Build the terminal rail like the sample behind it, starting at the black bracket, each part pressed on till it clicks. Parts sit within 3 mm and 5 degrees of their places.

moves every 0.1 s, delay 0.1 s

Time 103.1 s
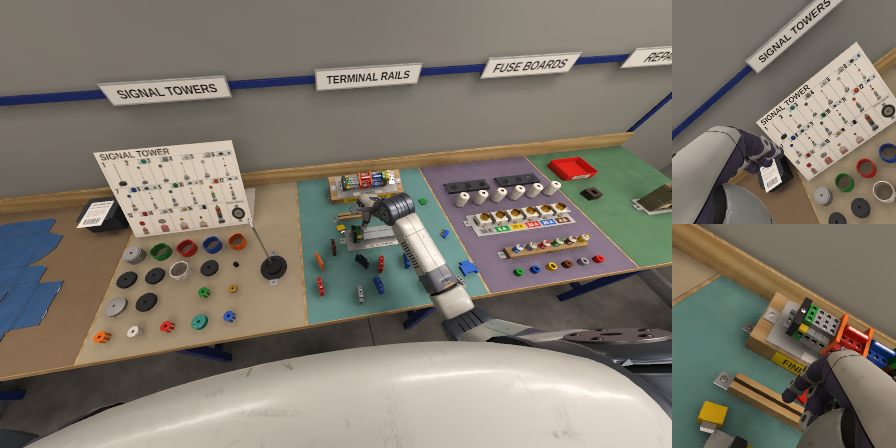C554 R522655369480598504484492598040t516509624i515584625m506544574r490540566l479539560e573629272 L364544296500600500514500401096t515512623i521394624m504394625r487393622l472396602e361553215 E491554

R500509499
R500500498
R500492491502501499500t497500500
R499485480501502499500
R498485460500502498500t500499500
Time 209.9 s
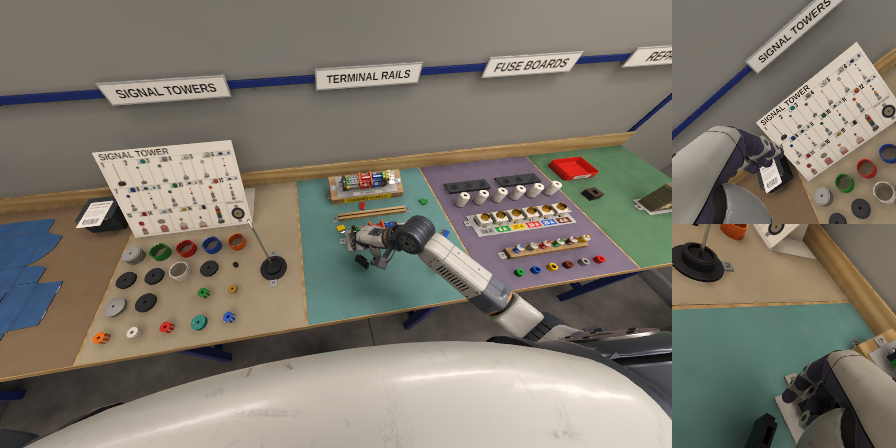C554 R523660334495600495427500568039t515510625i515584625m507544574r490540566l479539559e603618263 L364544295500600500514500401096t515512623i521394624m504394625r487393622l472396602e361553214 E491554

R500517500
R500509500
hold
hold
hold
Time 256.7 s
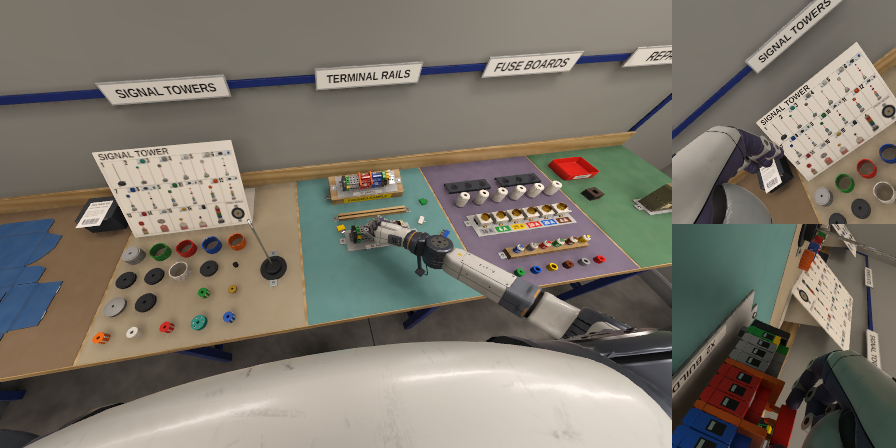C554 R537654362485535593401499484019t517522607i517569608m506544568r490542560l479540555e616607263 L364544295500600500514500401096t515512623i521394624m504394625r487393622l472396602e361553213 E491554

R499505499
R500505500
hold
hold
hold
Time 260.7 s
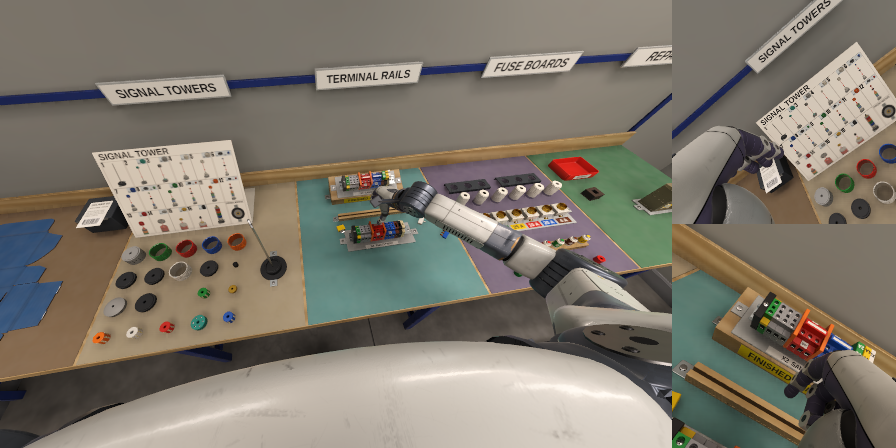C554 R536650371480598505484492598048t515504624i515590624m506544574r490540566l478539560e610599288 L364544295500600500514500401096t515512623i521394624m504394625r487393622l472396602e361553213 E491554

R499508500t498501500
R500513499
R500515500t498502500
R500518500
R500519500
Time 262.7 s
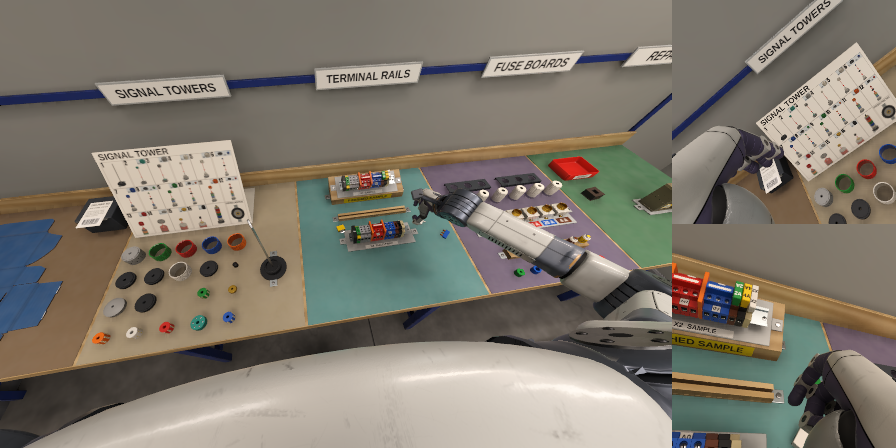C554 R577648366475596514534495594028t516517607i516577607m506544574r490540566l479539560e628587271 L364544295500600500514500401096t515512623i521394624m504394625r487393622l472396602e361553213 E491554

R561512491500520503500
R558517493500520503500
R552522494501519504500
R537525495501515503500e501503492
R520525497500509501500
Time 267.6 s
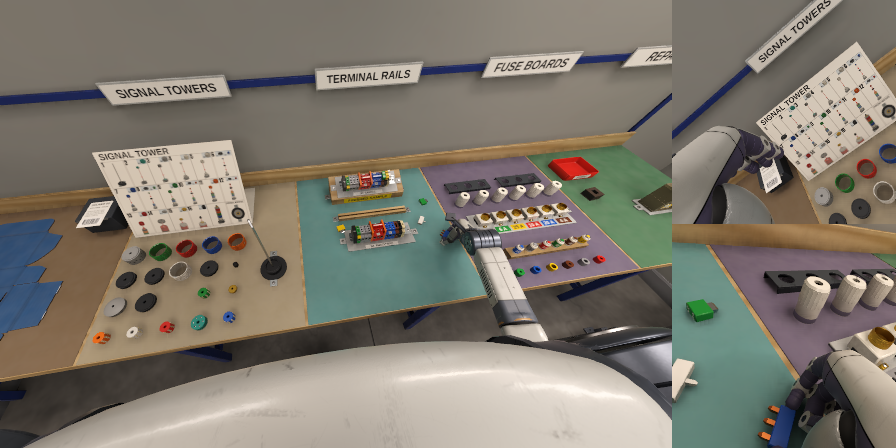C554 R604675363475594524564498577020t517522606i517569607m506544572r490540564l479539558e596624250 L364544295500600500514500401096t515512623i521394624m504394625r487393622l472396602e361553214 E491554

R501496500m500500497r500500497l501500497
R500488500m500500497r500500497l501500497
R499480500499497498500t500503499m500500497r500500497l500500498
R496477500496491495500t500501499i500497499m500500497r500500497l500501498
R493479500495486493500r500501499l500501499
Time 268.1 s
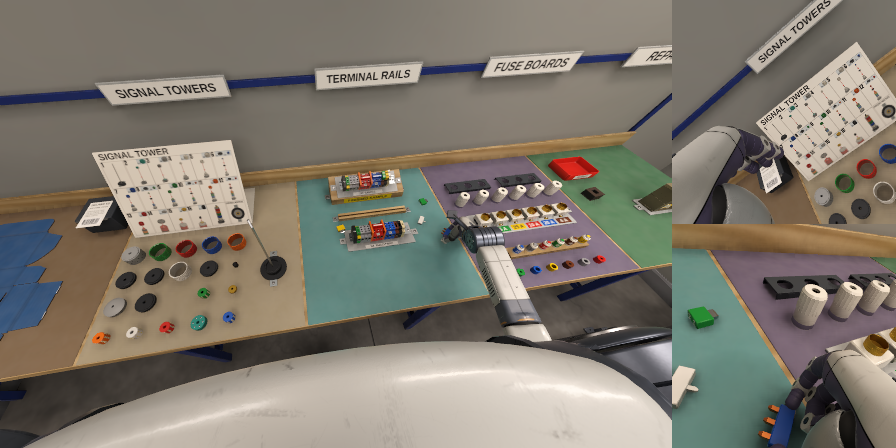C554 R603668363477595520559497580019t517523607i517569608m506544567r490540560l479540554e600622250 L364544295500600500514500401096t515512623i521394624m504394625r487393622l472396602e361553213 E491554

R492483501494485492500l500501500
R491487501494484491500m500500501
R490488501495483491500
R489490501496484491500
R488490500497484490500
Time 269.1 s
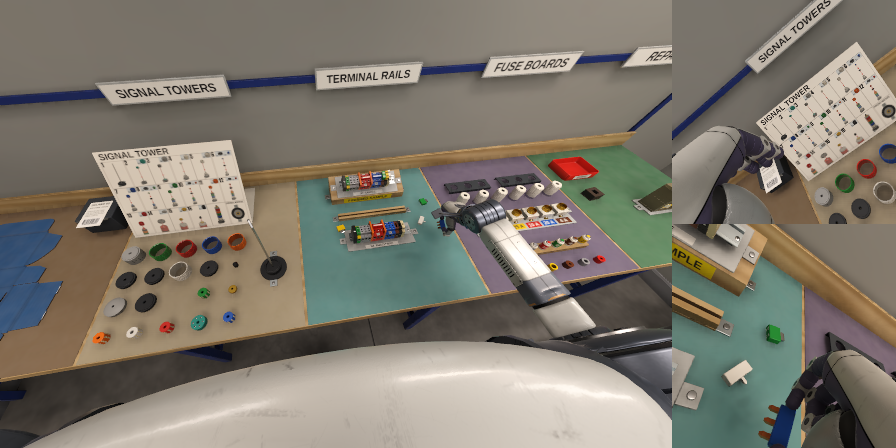C554 R593657363508600501503498600019t517522606i517569608m506544568r490541560l479541554e614610259 L364544295500600500514500401096t515512623i521394624m504394625r487393622l472396602e361553213 E491554

R487494500500484490500
R487495500501484490500
R487495500502484490500
R486496500502484490500
R486495500502484490500
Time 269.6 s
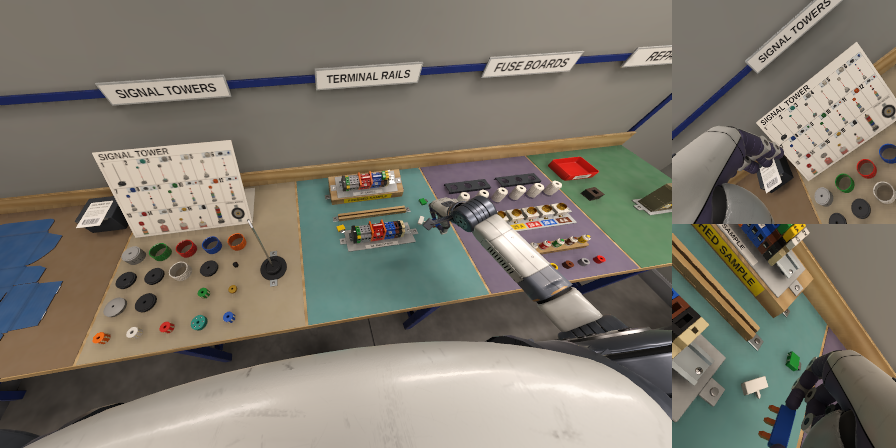C554 R586654363526596509473499596019t517522606i517569608m506544568r490541560l479541554e617606262 L364544295500600500514500401096t515512623i521394624m504394625r487393622l472396602e361553213 E491554

R486496500503484491500
R486496500504484491500
R487496500505484491500
R487497500505484491500
R486498499506484492500
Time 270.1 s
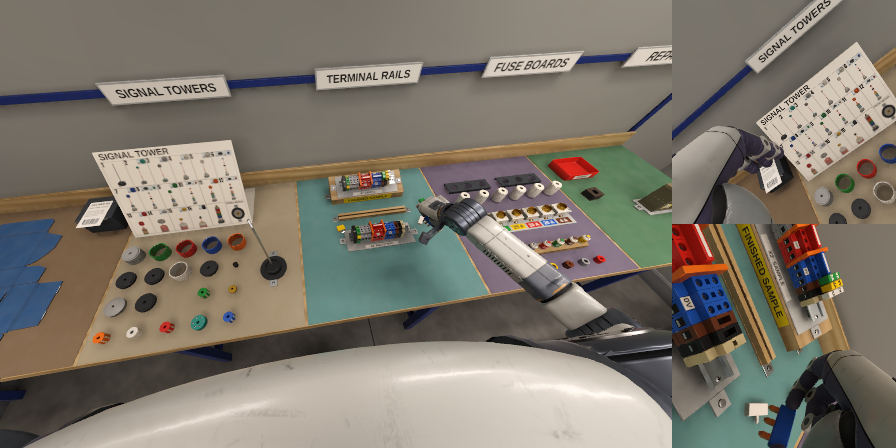C554 R580652364537590523448499586019t517522606i517569608m506544568r490541560l479541554e619603263 L364544295500600500514500401096t515512623i521394624m504394625r487393622l472396602e361553213 E491554

R486498499506484492500
R487498499507484492500
R487497500507483493500
R487498499508483493500
R487498499508484493500
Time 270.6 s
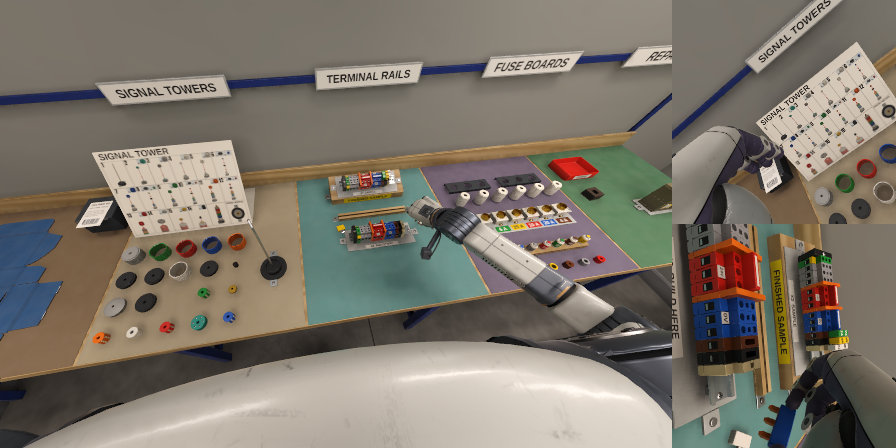C554 R573650364539580546425499566019t517522606i517569608m506544568r490541560l479541554e622600262 L364544295500600500514500401096t515512623i521394624m504394625r487393622l472396602e361553213 E491554

R487499499508484494500
R487499500509484495500
R488500500510484495500
R488500499509484496500
R488500499509483496500
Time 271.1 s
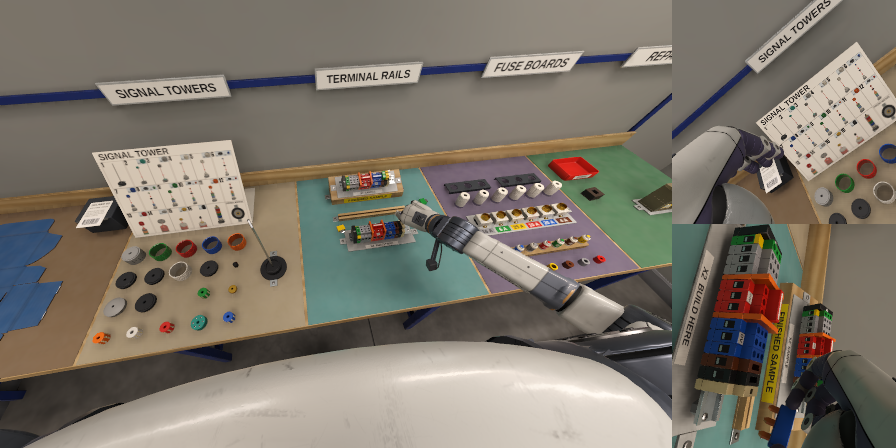C554 R565649365529565570408500538019t517522606i517569608m506544568r490541560l479541554e625597262 L364544295500600500514500401096t515512623i521394624m504394625r487393622l472396602e361553213 E491554

R489500500510483497500
R489501500511484498500
R490501500510484498500
R490502499510484498500
R491501500511484499500
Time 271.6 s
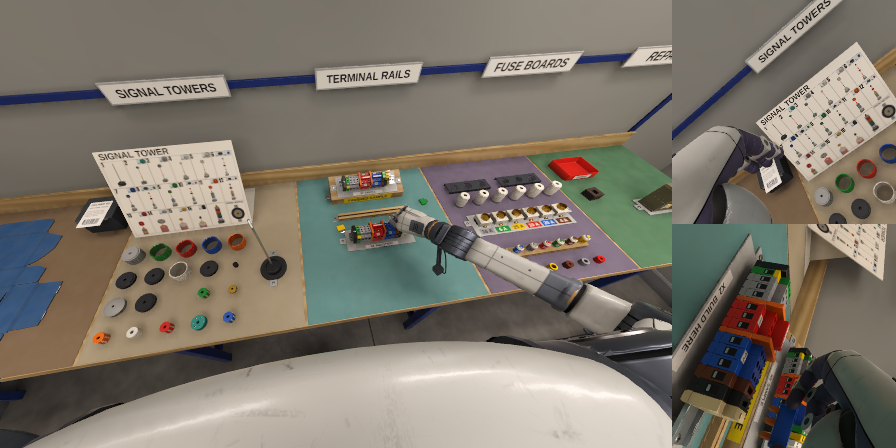C554 R558649365507549587400500509019t517522606i517569608m506544568r490541560l479541554e626593263 L364544295500600500514500401096t515512623i521394624m504394625r487393622l472396602e361553213 E491554

R492503499510484500500
R493503500510484501500
R495507500508487501500
R497513500504492501500
R498512500502497500500
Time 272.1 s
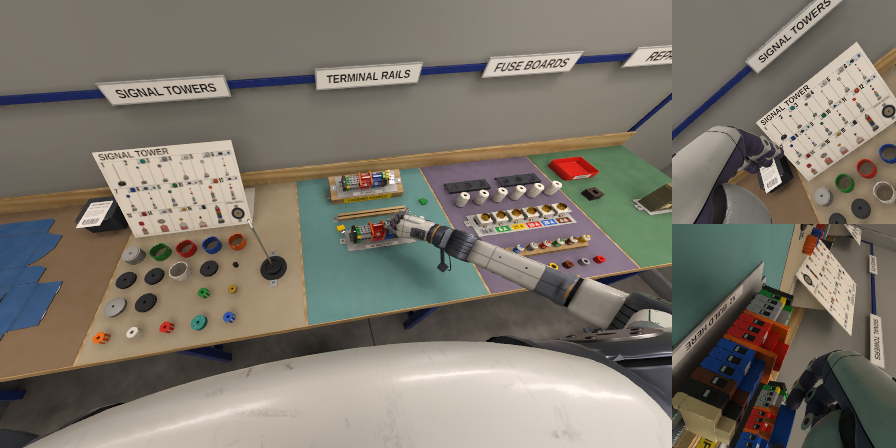C554 R554652365485535592401500484019t517522606i517569608m506544568r490541560l479541554e625593267 L364544295500600500514500401096t515512623i521394624m504394625r487393622l472396602e361553213 E491554

R499507500
hold
hold
hold
R500503499499500500500
R500506499
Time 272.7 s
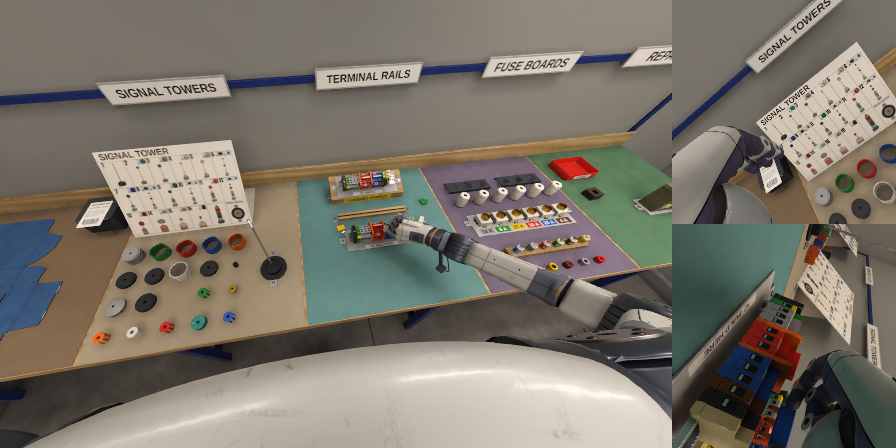C554 R554654365485535593401500484019t517522606i517569608m506544568r490541560l479541554e625595267 L364544295500600500514500401096t515512623i521394624m504394625r487393622l472396602e361553213 E491554

R500504500499500501500
hold
R501500500500500500500
hold
Rt499501500r500500501l500500501
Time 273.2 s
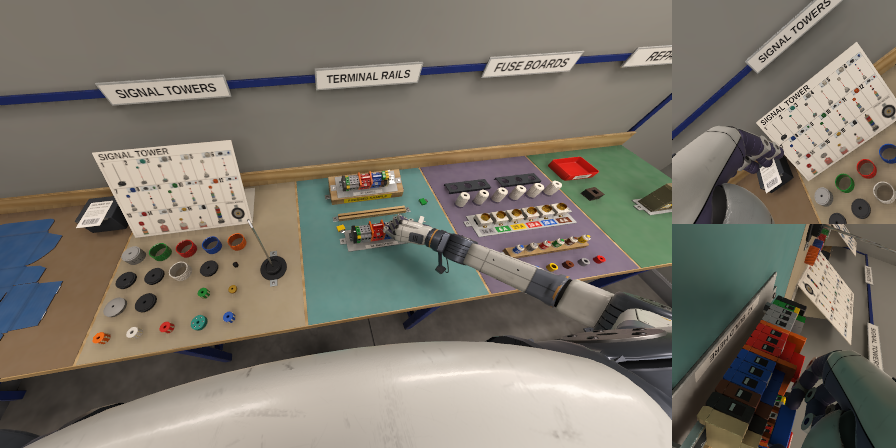C554 R554655365484535592401499484019t517522606i517569608m506544568r490541560l479541554e624595267 L364544295500600500514500401096t515512623i521394624m504394625r487393622l472396602e361553213 E491554

Rt500501500i500499500r500500501
Rt500499500i500501500r500500499l500500499
Rt500496500i500503500r500500499l500500499
Rt499494500i500505500
Rt499494500i499507499m500500503r500500502l500500502
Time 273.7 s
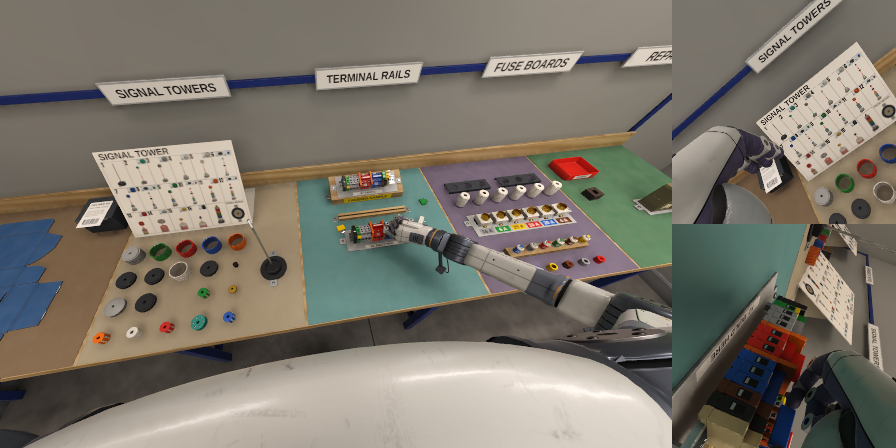C554 R554655365485535592401499484025t517519607i517573608m506544568r490541559l478540553e624595267 L364544295500600500514500401096t515512623i521394624m504394625r487393622l472396602e361553213 E491554

Rt499498500i499504500m500500505r500498503l500500503
Rm500500505r500498503
Rr500499503
Rm500500502l500500502
R500499500r500501503l501499503
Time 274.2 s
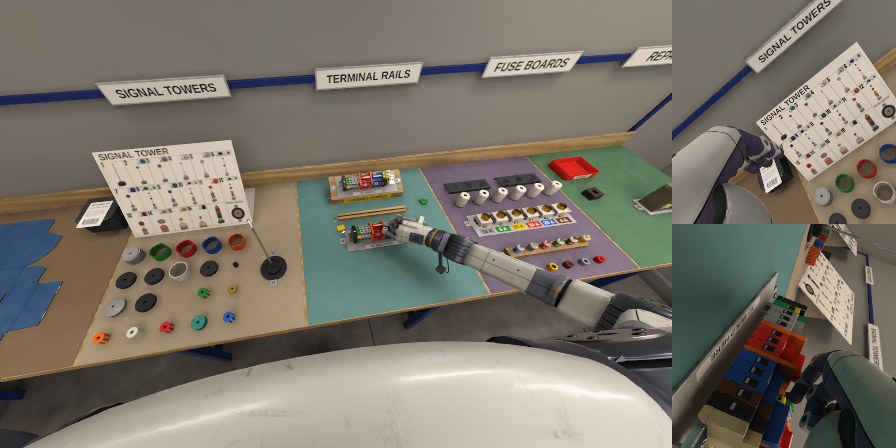C554 R554655365485535592401499484029t516517607i516577608m506544573r490539564l478540557e624595267 L364544295500600500514500401096t515512623i521394624m504394625r487393622l472396602e361553213 E491554

R499491500497503500500
R499482501494507499500
R499481501488515499500
R499485501482523500500
R499489501478527502500
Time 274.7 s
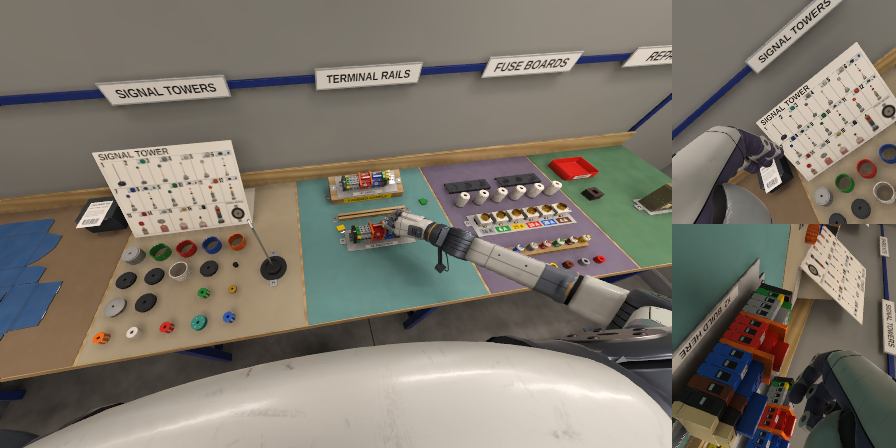C554 R554649365504551586400499505029t516517607i516577608m506544574r490540566l479539559e627592267 L364544295500600500514500401096t515512623i521394624m504394625r487393622l472396602e361553214 E491554

R499491501477528504500
R500493502478528506500
R501495502479528507500
R501496501480528509500
R500496501481528512500
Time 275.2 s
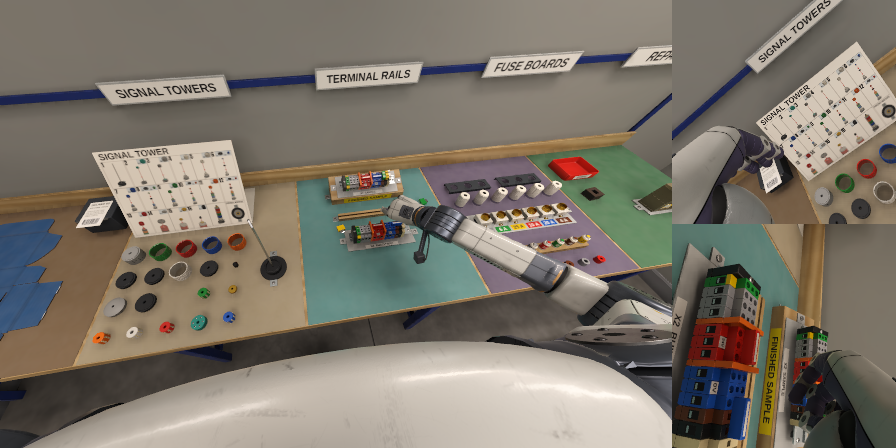C554 R555646365531582549416499554029t516517607i516577608m506544574r490540566l479539559e620598273 L364544295500600500514500401096t515512623i521394624m504394625r487393622l472396602e361553213 E491554

R500497502482528514500
R501499502483527516500
R501499501486527517500
R501500501488528518500
R501502501490527519500
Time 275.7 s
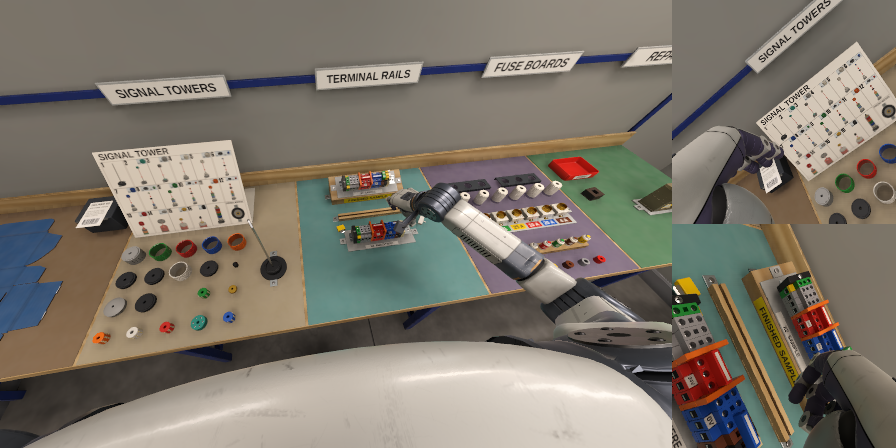C554 R555646364514599506459500591029t516517607i516577608m506544574r490540566l479539559e612605276 L364544295500600500514500401096t515512623i521394624m504394625r487393622l472396602e361553213 E491554

R502503501492525519500
R501506500495520515500
R501509500497515511500
hold
R500502500500502501500
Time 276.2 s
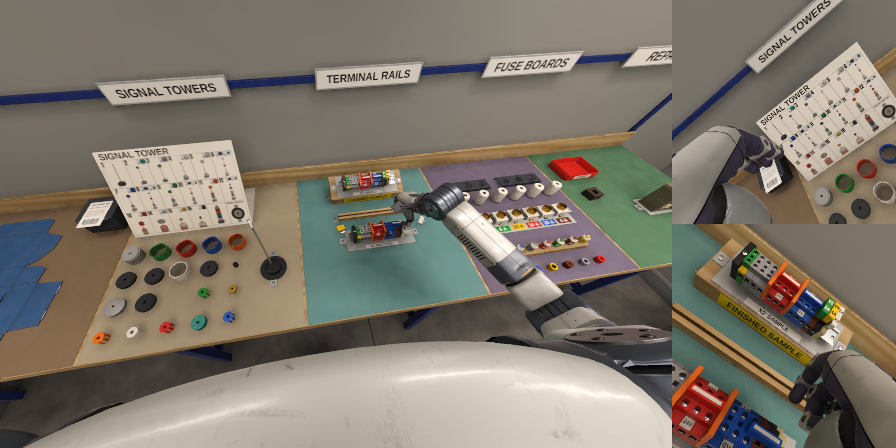C554 R555649364493600499484500599029t516517607i516577608m506544574r490540566l479539559e609610272 L364544295500600500514500401096t515512623i521394624m504394625r487393622l472396602e361553213 E491554

hold
R500500500500500500500
R500502500t501506500i501494500
R500512500499501500500t502513500i502488500
R499523499498502500500i502488500
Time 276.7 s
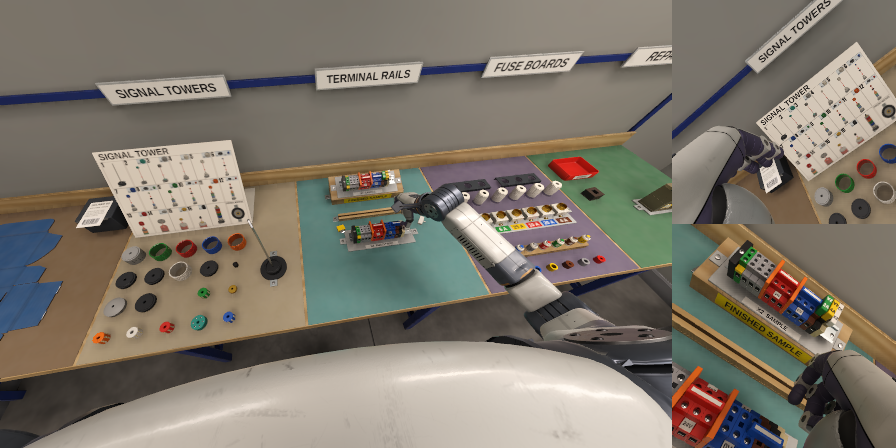C554 R554651364493600498485501599020t517522607i517571608m506544574r490540566l479539559e608611272 L364544295500600500514500401096t515512623i521394624m504394625r487393622l472396602e361553214 E491554

R499524499i501494499
R500517500t500503499i500497499
R500508501t500497500i500498500
Rt499495499i500496499m500500499r500501499l500500499
R500500500t500500499i499500500m500500501r499500500l500499500
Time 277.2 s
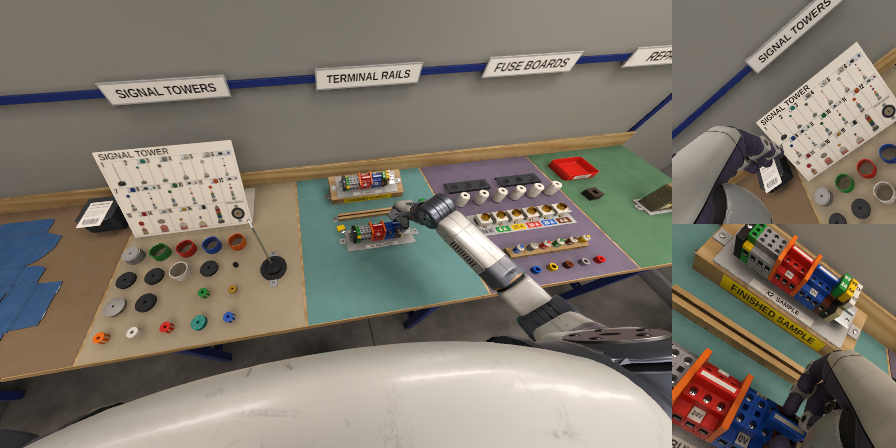C554 R554659363493600497487502599011t517527607i518563608m506544574r491540566l479540559e606613271 L364544295500600500514500401096t515512623i521394624m504394625r487393622l472396602e361553213 E491554

Ri500498499m500500499
Rt501504500i500501500m500500501r500500501l500500501
Rt500501500i500499500m499500500
Rt500503501i500496501m500500501
Rt500504501
Rt500504500i501495500
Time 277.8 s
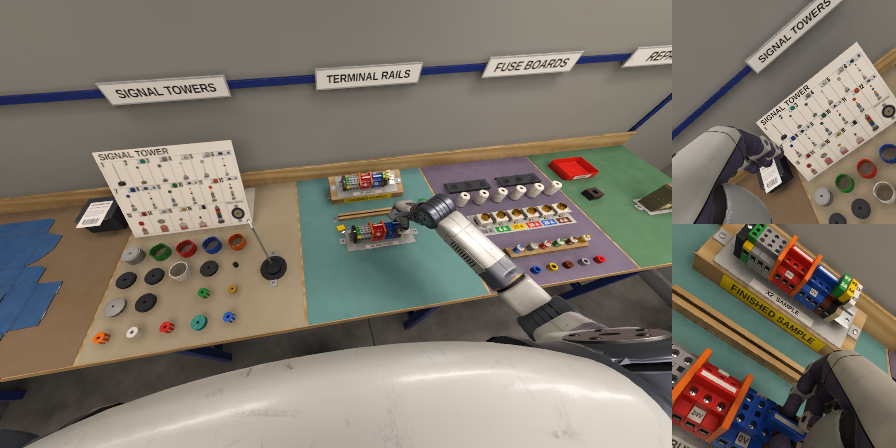C554 R554658363493600497487502599005t518532607i518560608m506543574r490540566l479539560e606613271 L364544295500600500514500401096t515512623i521394624m504394625r487393622l472396602e361553213 E491554

Rt500504500i501495500
Ri501495500
Rt500503500i501495500
Rt500499499i500498499
Rt500501498i500497497m500500498r500500498l500500498
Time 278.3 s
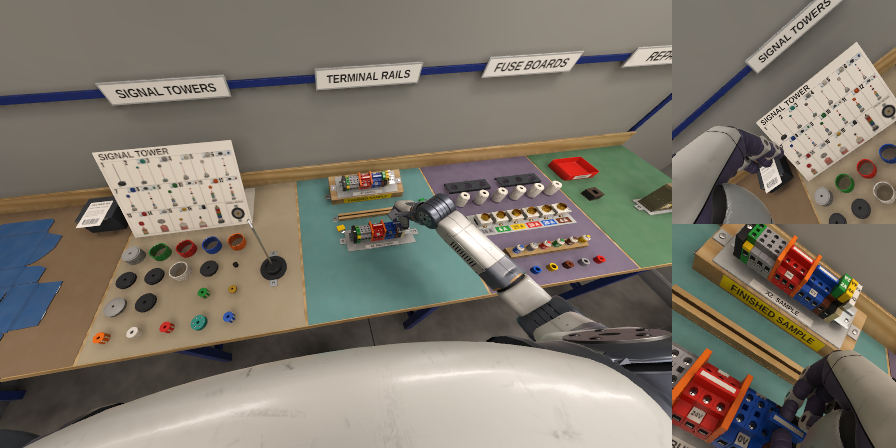C554 R554658363493600497487502599000t518535607i519555609m506543574r490540566l479539560e606613271 L364544295500600500514500401096t515512623i521394624m504394625r487393622l472396602e361553213 E491554

Rt500503497i500496496m500500497r500500497l501500497
Rm500500497
Rt500504498i501495498m500500497r500500497l501501497
Rm500500497r500500497
R500495499m500500497r500500497l500500498
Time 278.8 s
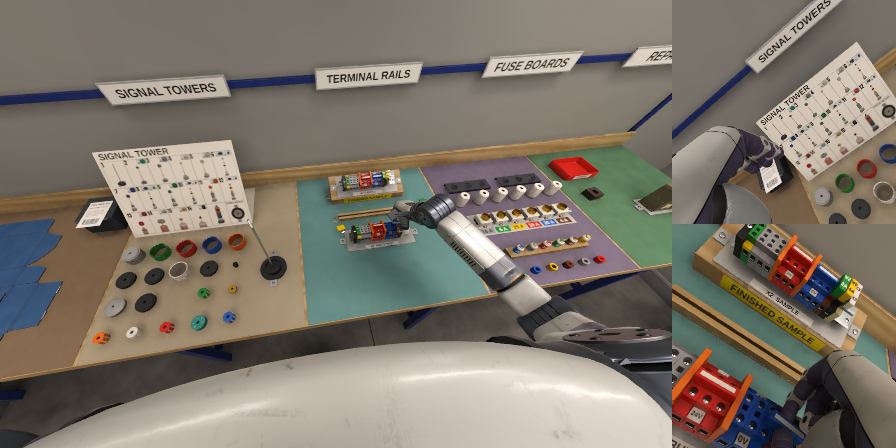C554 R554659363493600497487502599000t518535605i519555608m507544570r490540562l479540556e606613271 L364544295500600500514500401096t515512623i521394624m504394625r487393622l472396602e361553213 E491554

R500488499m500500497r500500497l500500498
R494483499502500500500
R484482498505500501500m500500497r500501497l500501498
R481491498505500501500
R488507499t501504499i501494497m500500497l500501498
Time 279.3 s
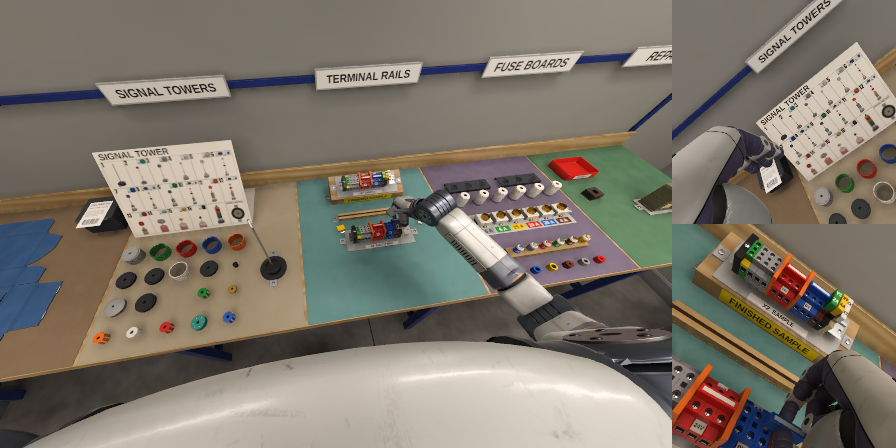C554 R550652363492600502487497599000t517535605i519554608m507544566r491541558l479541553e605614271 L364544295500600500514500401096t515512623i521394624m504394625r487393622l472396602e361553214 E491554

R496513500501500500500m500501498r499501498
R500508500
hold
Rm500501499r500502499
R500500500
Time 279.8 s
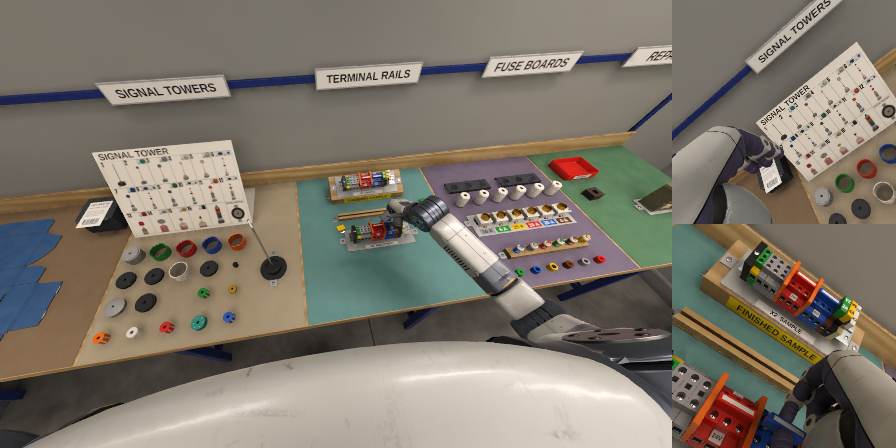C554 R548655363492600503487496599000t518535606i519554608m507545563r490542556l478541551e603615270 L364544295500600500514500401096t515512623i521394624m504394625r487393622l472396602e361553213 E491554

R500501501501500499500
R500503501502499498500
R500504500
R500504500
R500503500
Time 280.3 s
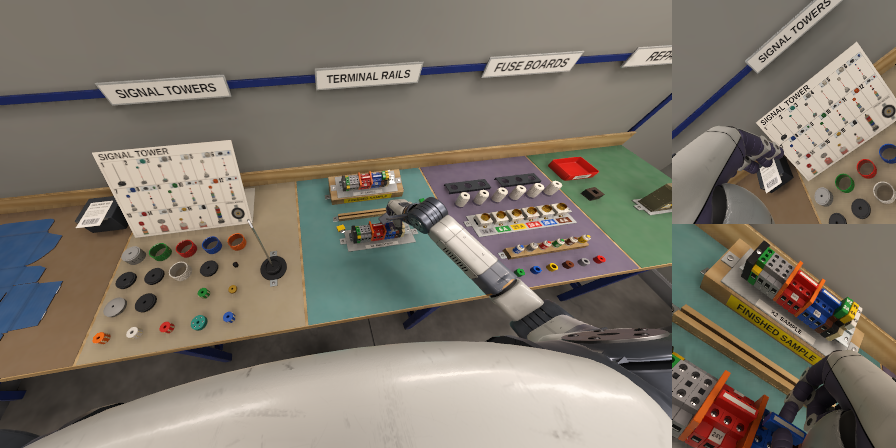C554 R548657363494600505486494599000t518535606i519554608m507545563r490543556l478541551e603616269 L364544295500600500514500401096t515512623i521394624m504394625r487393622l472396602e361553213 E491554

R500502500
hold
hold
hold
R500500500t500502499i500497498
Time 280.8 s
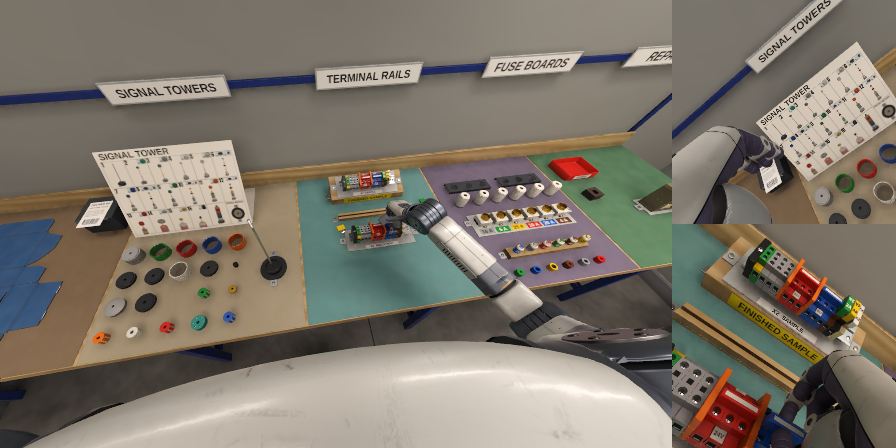C554 R548657363494600505486494599000t518535606i519554608m507545563r490543556l478541551e603616269 L364544295500600500514500401096t515512623i521394624m504394625r487393622l472396602e361553213 E491554

Rt499500500i500499500
Rt500498500i500502500
Rt500495501i499504500
Rt500489500i499513499m500499503r500499502l500499502
Rt498480504i497524499m500499506r500496503l500499504
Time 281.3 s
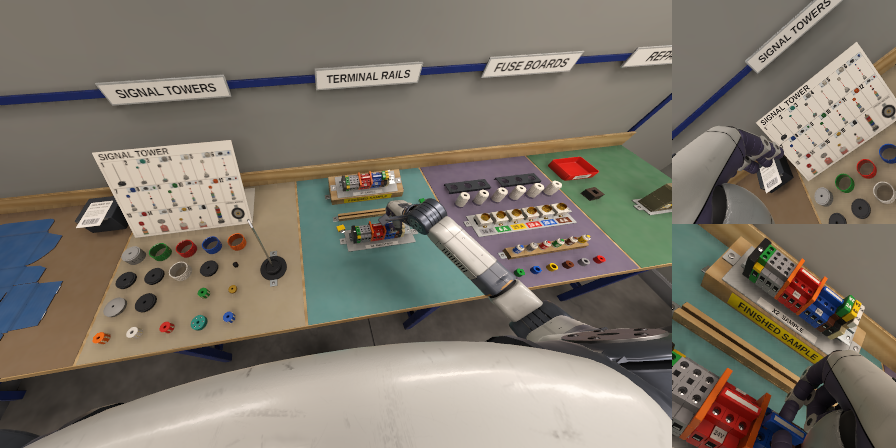C554 R548657363494600505486494599008t517529607i518560608m507545563r490543556l478541552e603616269 L364544295500600500514500401096t515512623i521394624m504394625r487393622l472396602e361553213 E491554

Rt498481512i497528513r500499505l500499503
Rt498482516i498519516m500500506r500499503l501499505
Ri500508511m500500505r500501505
Rt500494505i500503504m500499505l501499504
Ri500502501r500501503l500500502
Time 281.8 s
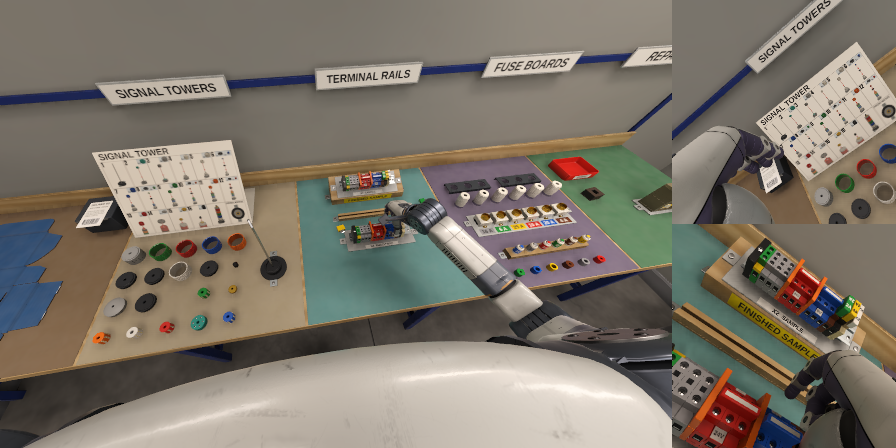C554 R548657363494600505486494599047t515505623i515588624m507544573r490541563l479539558e603616269 L364544295500600500514500401096t515512623i521394624m504394625r487393622l472396602e361553213 E491554

Rr500500502l500500501
hold
Rr500499501
R500498500r500499501
R500496500
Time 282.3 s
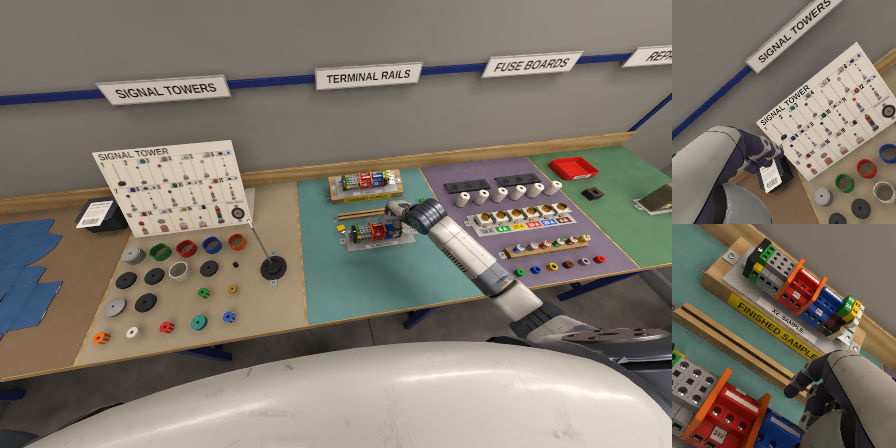C554 R548657363494600505486494599047t515504624i515590624m507543574r490541565l479539559e603616269 L364544295500600500514500401096t515512623i521394624m504394625r487393622l472396602e361553213 E491554

R500493501
R500493500
R500493500
R500493501
R499492504500499501500
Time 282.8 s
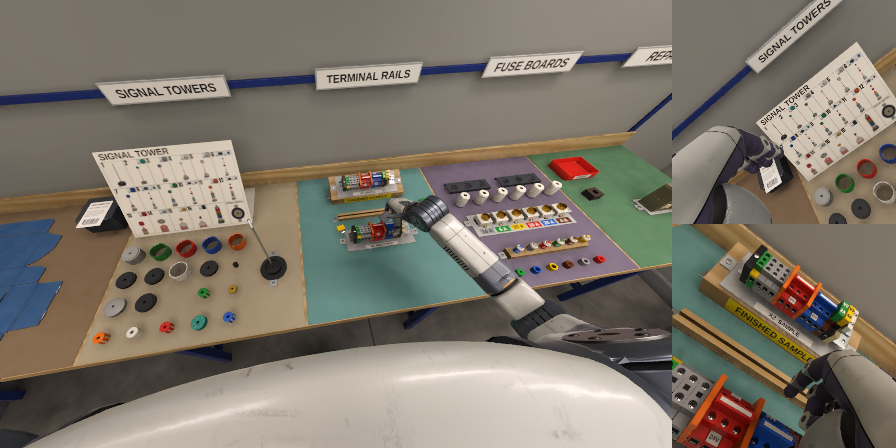C554 R548654363494600505486494599047t515504624i515590624m507543574r490540566l479539559e604615270 L364544295500600500514500401096t515512623i521394624m504394625r487393622l472396602e361553213 E491554

R499491506500499503500
R499491508501500504500
R499491508500500504500
R499492508500500503500
R500494508500500503500
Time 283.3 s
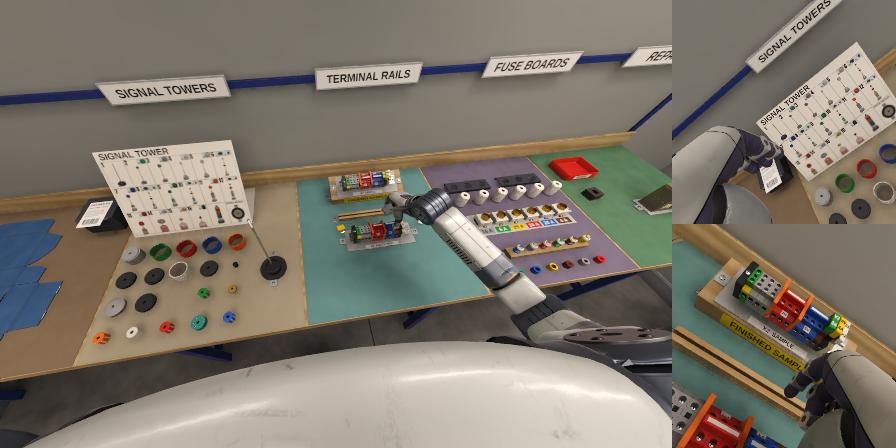C554 R547649367489599505485493599047t515504624i515590624m507543574r490540566l479539559e604614273 L364544295500600500514500401096t515512623i521394624m504394625r487393622l472396602e361553213 E491554

R499497508500499503500
R499499508500499503500
R499500507500500503500
R499500507501500503500
R499501506501500503500
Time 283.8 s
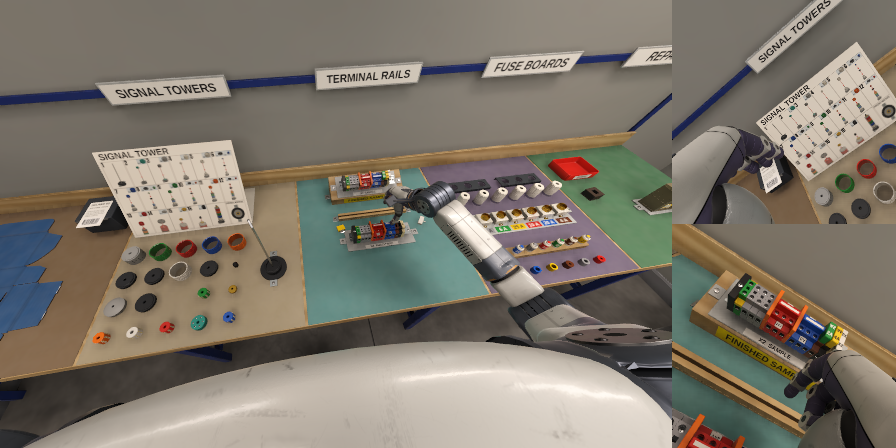C554 R547648371483598505485492599047t515504624i515590624m507543574r490540566l479539559e603614275 L364544295500600500514500401096t515512623i521394624m504394625r487393622l472396602e361553213 E491554

R500502504500500502500
R500502502
R499502502500500501500
R499503501
R500504501
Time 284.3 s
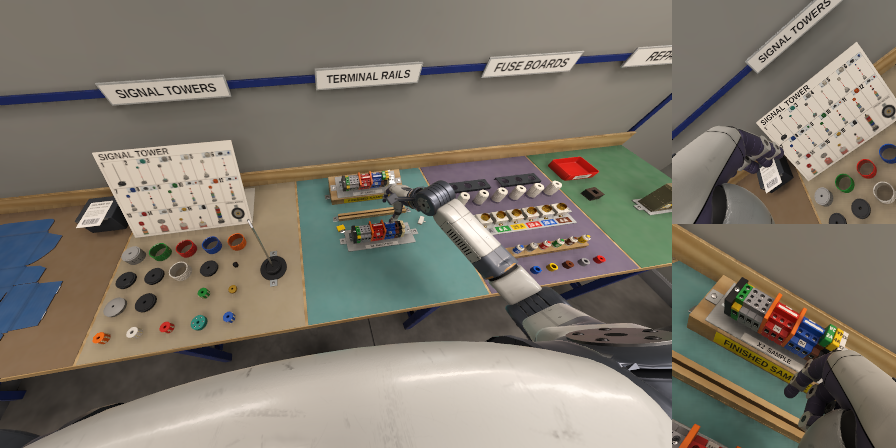C554 R546649373480598505485492599047t515504624i515590624m507543574r490540566l479539559e602614276 L364544295500600500514500401096t515512623i521394624m504394625r487393622l472396602e361553213 E491554

R500505500
R500506500500499501500
R500508500
R501512500500500500500t497501500
R500515500
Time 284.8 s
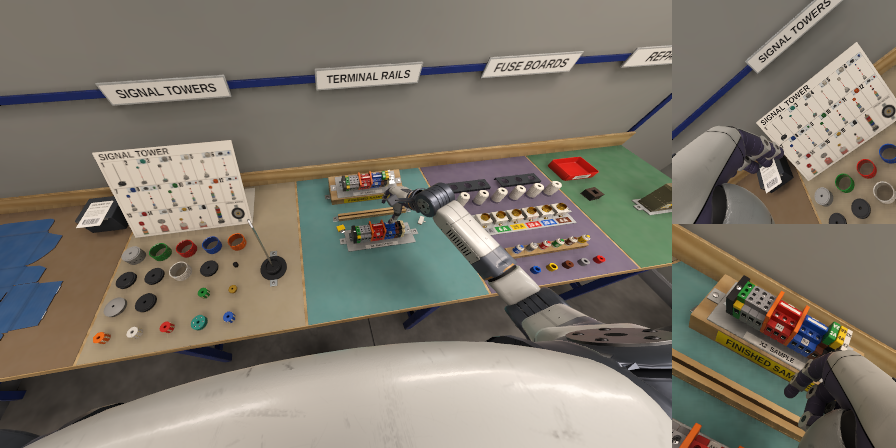C554 R547650374479598505485491598048t515504623i515590624m507543574r490540566l479539559e602614276 L364544295500600500514500401096t515512623i521394624m504394625r487393622l472396602e361553214 E491554

R500518500
R500519500t497501500
Rt497501500
hold
Rt496501500
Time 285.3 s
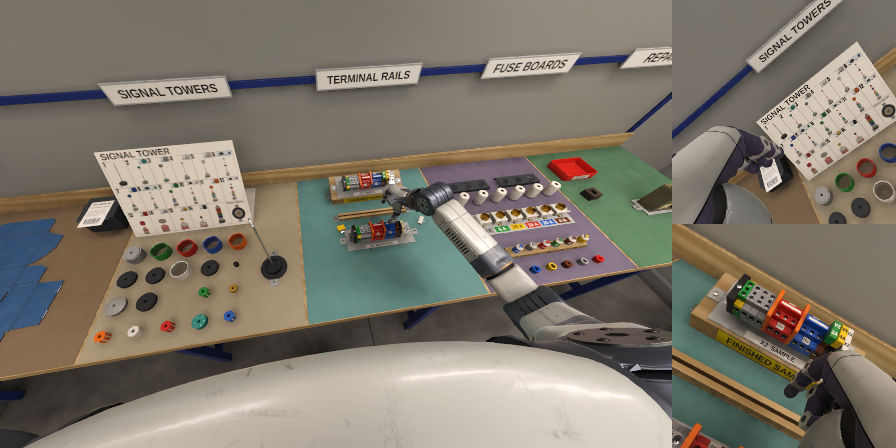C554 R547651374480598504485493599048t515504623i515590624m507543574r490540566l479539559e602614278 L364544296500600500514500401096t515512623i521394624m504394625r487393622l472396602e361553215 E491554

hold
R501514499t499505495i500491488
R501505499t501511487i501488483
R504496503503500498500t501512484i501490485
R509486509504499495500t502511488i501498494
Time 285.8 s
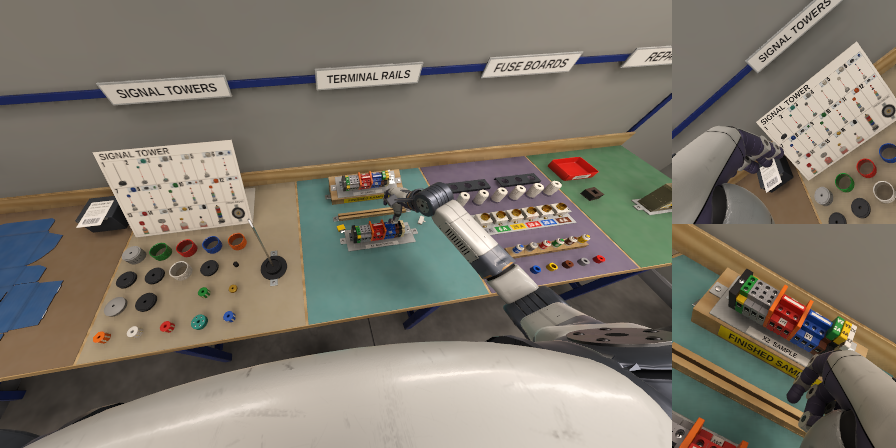C554 R547651373481598504484493599031t515514612i516577609m507543574r490540566l479539559e602614276 L364544295500600500514500401096t515512623i521394624m504394625r487393622l472396602e361553213 E491554

R520485514503498489500t501504495i501497499
R533490522503497483500t500502498i500497500
R544497530503496480500t500502499i500497499
R548503535503495479500t501510498i501492498m500500498r500500498l500500498
R550507536503495479500t500502500i500497500m499500500r499500500l501500500
